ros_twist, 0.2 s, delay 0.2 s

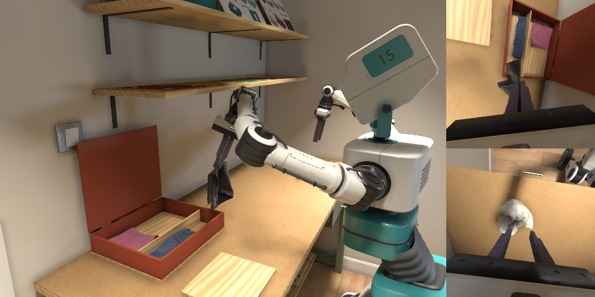R 498 -518 221, 18 2 -98, -16 99 0, 50. L 527 265 261, 34 15 -93, 83 41 38, 3. Base. Camera -179 1092 596, 62 -75 -25, -77 -63 -1

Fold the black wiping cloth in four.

right_twist: {linear: {x: 0.000, y: 0.000, z: 0.000}, angular: {x: 0.00, y: 0.00, z: 0.00}}
right_gripper: {position: 0.050}
left_twist: {linear: {x: -0.079, y: -0.090, z: 0.001}, angular: {x: -0.09, y: 0.17, z: 0.31}}
left_gripper: {position: 0.004}
cmd_vel: {linear: {x: 0.000, y: 0.000}, angular: {z: 0.00}}
